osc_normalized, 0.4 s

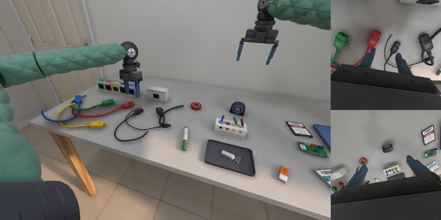R 918 67 283, 0 0 -100, 0 -100 0, 110. L 634 564 103, -9 -3 -100, 4 -100 2, 57. Camera 138 52 466, 70 43 -56, 52 -85 0

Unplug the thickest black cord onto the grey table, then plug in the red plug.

[-0.001, 0.002, 0.000, 0.000, 0.000, 0.000, -1.00, -0.086, 0.262, -0.140, 0.012, -0.131, -0.403, -0.03]
